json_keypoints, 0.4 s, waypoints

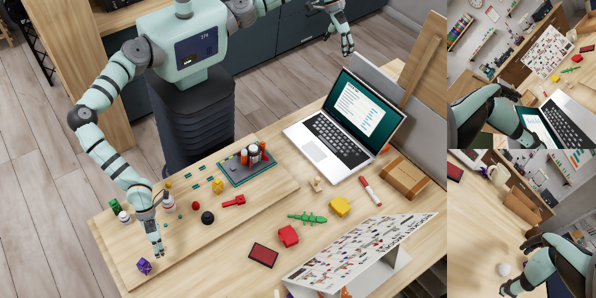R 551 -468 74, 4 -1 -100, 95 -30 4, 67, tips 13 -1 105, 18 79 105, 3 79 105. L 438 338 440, 0 0 -100, -100 0 0, 81, tips 13 10 103, 18 -89 104, 3 -90 105. Base. Camera 1097 -550 1254, -51 32 -80, 56 83 -2
{"right": {"points": [545.7, -466.9, 193.9, 509.0, -454.9, 72.1, 592.2, -481.4, 75.8], "thumb": [13.1, -0.9, 104.6], "index": [17.8, 79.3, 105.3], "middle": [3.2, 78.8, 105.3]}, "left": {"points": [438.0, 338.3, 560.2, 387.3, 338.4, 440.3, 487.9, 338.5, 440.0], "thumb": [12.7, 10.3, 103.3], "index": [17.8, -89.0, 104.3], "middle": [3.4, -89.5, 105.2]}, "base": [0.0, 0.0, 0.000]}

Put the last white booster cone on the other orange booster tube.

{"right": {"points": [547.3, -467.5, 170.9, 521.6, -459.0, 49.7, 582.7, -478.4, 52.3], "thumb": [13.1, 10.8, 104.7], "index": [17.8, 66.2, 105.3], "middle": [3.2, 65.9, 105.3]}, "left": {"points": [437.9, 338.4, 560.1, 387.2, 338.6, 440.3, 487.8, 338.7, 440.0]}, "base": [0.0, -0.1, 0.000]}
